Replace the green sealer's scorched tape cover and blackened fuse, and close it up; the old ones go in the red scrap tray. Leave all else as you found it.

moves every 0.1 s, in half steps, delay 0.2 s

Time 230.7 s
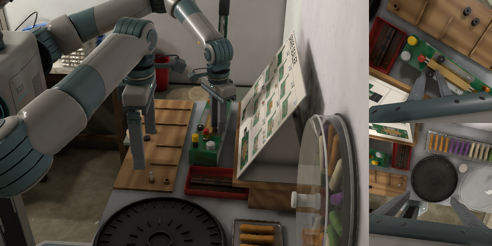C532 R472647457500600500489500401128e428598387 L520698556500600500434500575030e475605624

L499498502500358500500
L498498500500382500500
L497498503500426500500
L498498500500466500500
hold
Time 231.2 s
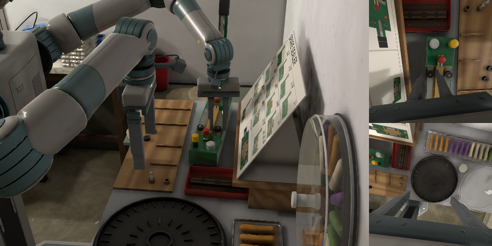C532 R472647457500600500489500401128e428598387 L520698556500600500401500489030e474600621

hold
hold
L498498500500500500484
hold
hold
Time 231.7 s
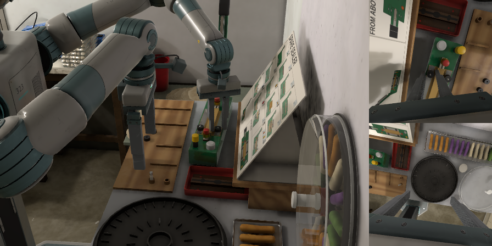C532 R472647457500600500489500401128e428598387 L520698556500600500402500481029e474600621

hold
L498498500500508498491
L498498500500546500500
L498498500500590500500
L498498500500622500500
L498498500500636500500e506526507
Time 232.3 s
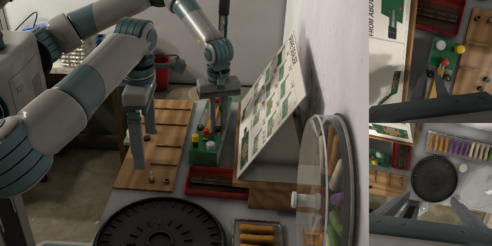C532 R472647457500600500489500401128e428598387 L520698556500600500400500494021e475601622

L498498500500640500500
L498498500500642500500
L498498500500644500500
L498498500500644500500
L498498500500644500500e505522503
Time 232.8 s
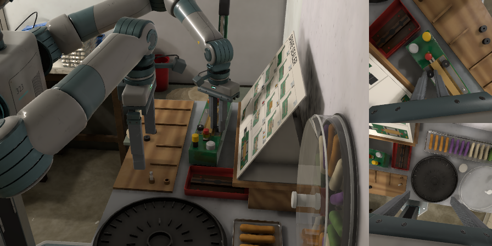C532 R472647457500600500489500401128e428598387 L520698556500600500438500579021e475606624

L498498500500642500500
L498498500500642500500
L498498500500642500500
L498498500500642500500
L498498500500642500500e504520501
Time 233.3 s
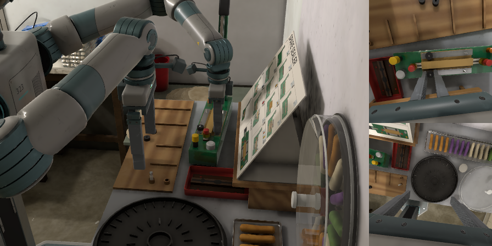C532 R472647457500600500489500401128e428598387 L520698556500600500535500594021e476611626

L498498500500642500500
L498498500500644500500
L498498500500644500500
L498496500500644500500e504516499
L498496500500642500500
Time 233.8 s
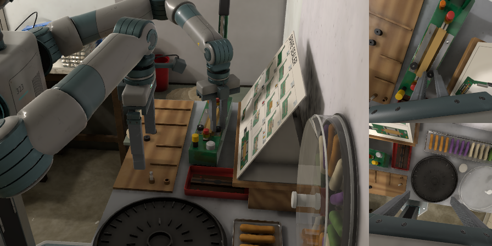C532 R472647457500600500489500401128e428598387 L520698556500600500598500519021e476615627

L498496500500642500500
L498496500500642500500
L498496500500642500500e503512497
L498496500500642500500
L498496500500644500500
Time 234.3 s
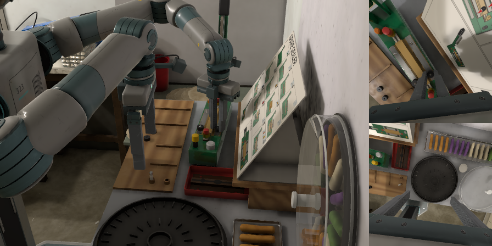C532 R472647457500600500489500401128e428598387 L520698556500600500567500426021e476618628

L498496500500644500500
L498496500500644500500e503514497
L498496500500642500500
L498496500500634500500
L498496500500598500500
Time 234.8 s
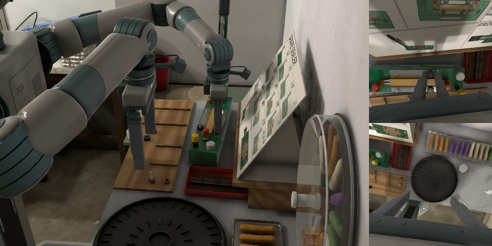C532 R472647457500600500489500401128e428598387 L520698556500600500471500404021e477620628

hold
hold
hold
hold
hold
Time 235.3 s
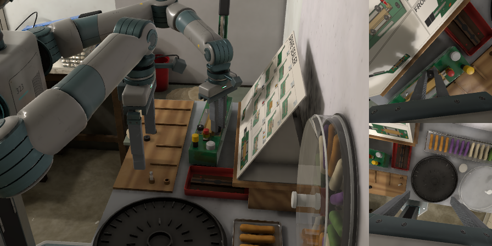C532 R472647457500600500489500401128e428598387 L520699556500600500427500432021e477622629

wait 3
L498494500
hold
hold
L498494500500500500510
L498494500500500500509
hold
hold
L496500501500476500500e501496496
L496500501500432500500
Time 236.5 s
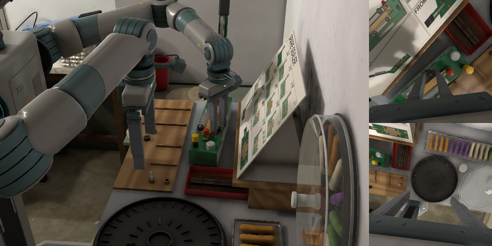C532 R472647457500600500489500401128e428598387 L520698556500600500427500432030e477621628

L496500501500392500500
L498500500500368500500e500488494
L498498500500360500500
L499498502500358498500
L498498500500358498500
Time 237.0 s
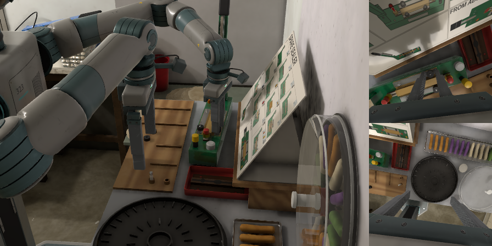C532 R472647457500600500489500401128e428598387 L520698556500600500477500403030e477619628

L499498502500358498500
L499498502500358500500e500488494
L498498500500358500500
L498498500498358500500
L498498499500358498500
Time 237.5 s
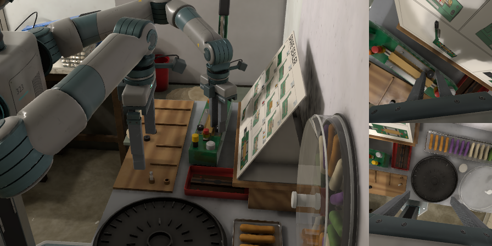C532 R472647457500600500489500401128e428598387 L520698556500600500571500430030e476617627

L498498500500358498500e500488494
L496498501500358500500
L496498501500356500500e500482492
L498498500500356498500
L498498500500358498500
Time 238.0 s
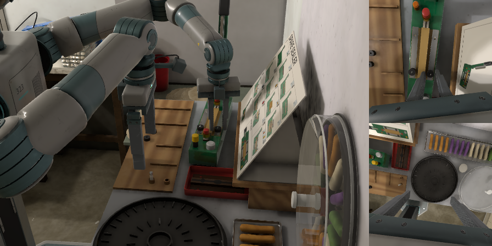C532 R472647457500600500489500401128e428598387 L520698556500600500597500524030e476614627

L498498500500358498500e500486492
L498498500500358500500
L498496500500358500500e499478488
L498498500500358500500
L499498502500358498500
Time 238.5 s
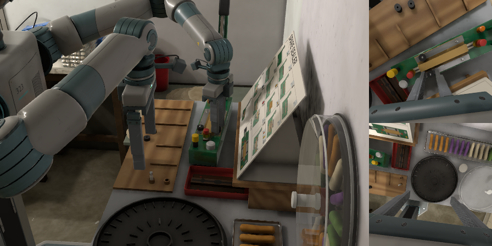C532 R472647457500600500489500401128e428598387 L520698556500600500530500595030e476610625

L498498500500356498500
L496498501500356500500e498478486
L498498500500358500500
L499498502500358500500
L498498500500358500500
